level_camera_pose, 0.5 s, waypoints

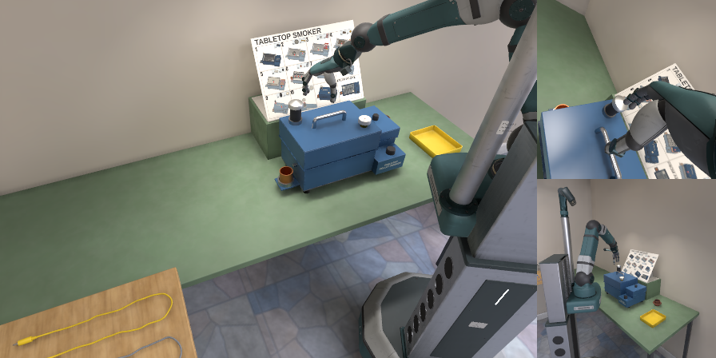R 146 604 1022, -1 100 2, -83 -2 56, 80, tips 15 -1 124, 24 94 126, 7 94 126. Base. Camera 960, -2 69 72, 100 3 0
R536651506499600502417498556080t500500500i500500500m500500500 B500500500

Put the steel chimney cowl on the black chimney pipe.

R551646496500600500418500557079
